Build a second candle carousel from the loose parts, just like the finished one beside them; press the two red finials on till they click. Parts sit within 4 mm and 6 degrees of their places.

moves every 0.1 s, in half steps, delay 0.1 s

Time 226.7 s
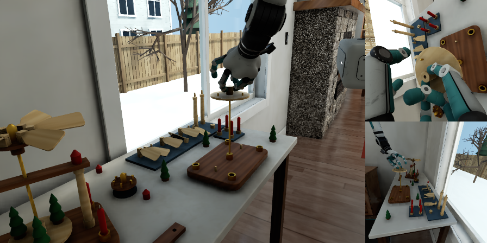C518 R539540445482572567459556428048t500441647i515496648m488483593r489513649l444481646e590401403

R501534502
R501572502
R501588502
R501586502
R504584502
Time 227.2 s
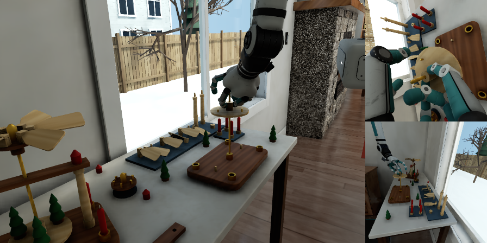C518 R538555445482572567459557429048t500441647i515496648m488483593r489513649l444481646e576409403

R503582500
R503582500
R504582499
R504578499
R503568500
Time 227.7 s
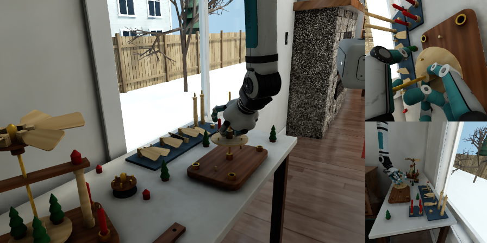C518 R539578445482572567459557429048t500441647i515496648m488483593r489513649l444481646e554429403

R503550500
R503532500
R503516500
hold
hold
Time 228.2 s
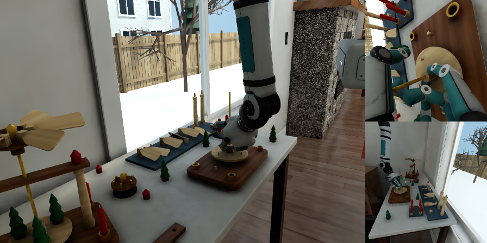C518 R539589445482572567459556428048t500441647i515496648m488483593r489513649l444481646e546442403

Ri508497501r495506501
Ri508497500r495507500
Ri508497500
Ri508497500r496506500
Ri504498499r499503499
Ri502499499
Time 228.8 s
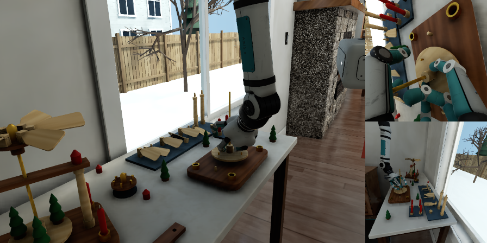C518 R539589445482572567459556428054t500441647i524492648m488483593r484520649l444481646e546442403

Rr501500498
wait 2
R508474477t500503500i497501500m521530550r502498500l503501500
R512446452500498500500t500507500m525535553l507502500
R510434439503490500500t500510500l510503500
R505436438505482497500t500511500l511504500
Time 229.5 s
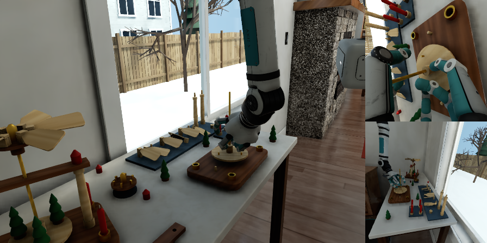C518 R539585441482572567459556428046t500442647i524492647m494491620r485520647l445482646e549436398

R483446446504484495500t500511500l511504500
R461460459500490493500t500511500l511504500
R441476486493502483500t500511500l511504500
R429488511487510478500t500511500l511504500
R436492538481508474500t500511500l511504500
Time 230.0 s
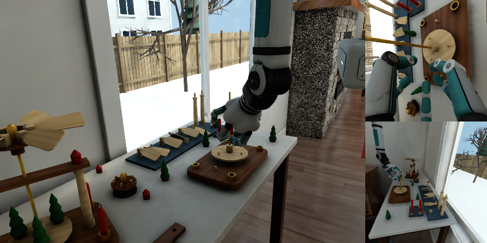C518 R533571427481573565471559425040t500461647i522493647m513518646r486519647l462488647e559424390

R449492556479502473500t500511500l512504500
R461492567477498475500t500503499i496501498m498497499r503496498l504501499
R475492572477494477500t500511495i483506491m490486492r511485491l516505492
R484492575476492480500t500502500i501500500m501501501r500501500l502500500
R491498577476488483500t500502501l501500501
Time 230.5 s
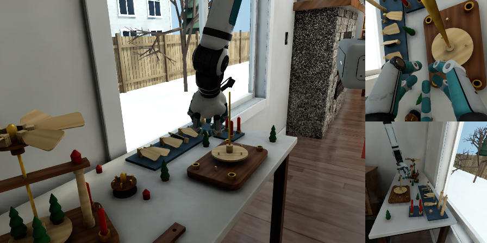C518 R519570441502587550482549415024t500474645i517494644m510514644r490514644l476492645e560422407

R496504577474486487500t500498501i505498502m503504502r497505502l497499502
R499508574471484491500t500509495i488504493m492490492r507490493l513504493
R503516574472484495500t500499501i501500501m501501501r499501501l499500501
R508522570473482500500t500505499i494502498m497496498r503495498l506502498
R512528572472482502500t500508497i491503495m495492495r506492495l510503495
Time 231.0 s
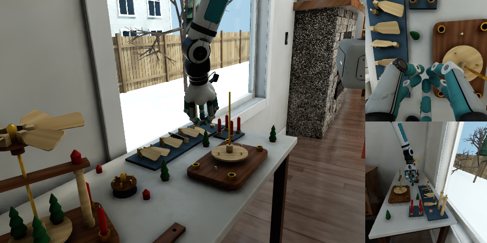C518 R518572461507596527498527404014t500481643i513496642m508511642r492511642l484495642e562424426

R516532577475482503500t500498502i507498503m504506503r496505503l496499503
R519536582476480505500t500494503
R520536587477476506500i511497505
R519528579483478507500
R512514545
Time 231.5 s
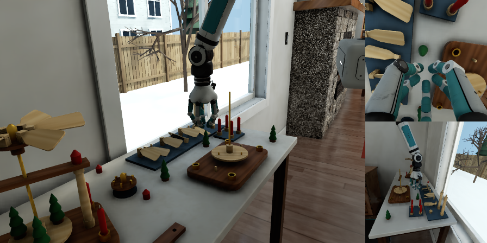C518 R521582483502600503515503401027t500478646i520494646m512517646r488517646l480494646e565434447

R504502512498496501500
hold
hold
hold
R503516500
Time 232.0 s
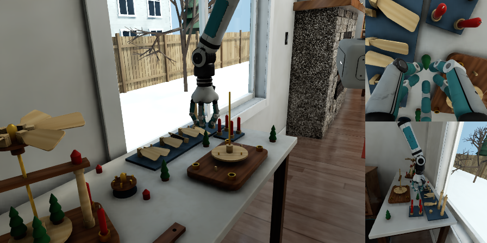C518 R522584488500600500521500402029t500477647i521493647m513518647r487518647l478493647e567437452

R504534499
R503540498500498500500
R502538499
R502534499
R502526499
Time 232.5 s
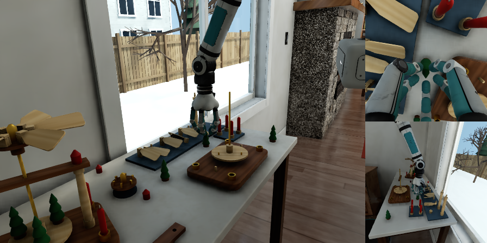C518 R522592488500600500522500402029t500477647i521493647m513518647r487518647l478493647e564443454

R502514499
hold
hold
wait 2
Rt500502500i498500500m499498500r501498500l502501500
Rt500505500i495501500m497495500r503496500l505502500
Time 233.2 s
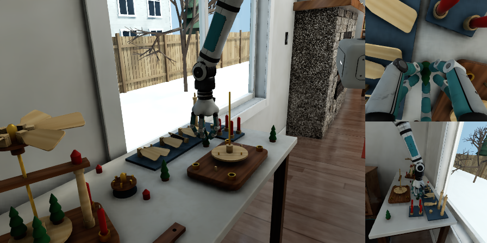C518 R522596488500600500521500402029t500477647i521493647m513518647r487518647l478493647e563446455

Rt500505500l506502500
Rt500505500i495502500m496495500r504496500l506502500
Rt500505500i495502500m496495500r504495500l506502500
Rt500505500i495502500m496495500l506502500
Rt500505500i495502500m496495499r503495499l506502499
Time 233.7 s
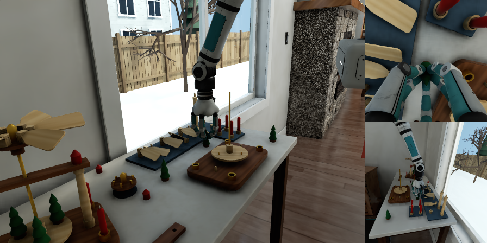C518 R522596488500600500521500402015t500484647i515495647m509512648r491512647l485496648e563446455

Rt500502499i498501499m498497498r502497498l504501498
R503500500t500505496i492503495m494492494r505493495l509503494
Rt500509494i487504491m491487490r509488491l515504490
R502498499t500511493i484505490m489485489r510487490l517505489
R502486496i486505491m490487490r509488491
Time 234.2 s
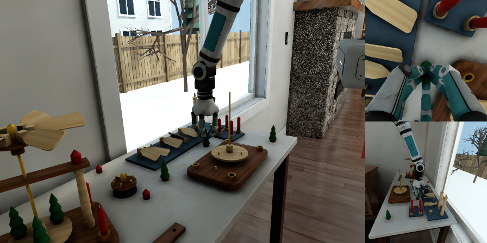C518 R522595488500600500521500402009t500486646i512496646m507510646r493510646l488496646e563446455

R500474490m491488491r508489492l514505491
R495466472502498499500
R490464448500498497500
R488462420499494496500
R485460403500488493500
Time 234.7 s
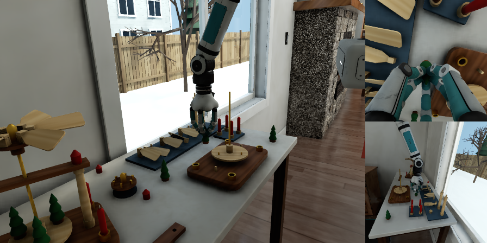C518 R521588480501600500523500403009t500487646i512496646m507510646r493509646l488496646e563439450

R488460396500474490500
R496462395500462490500
R510468397501458492500
R522472403501460492500
R532478424500470493500i486504491r509490492
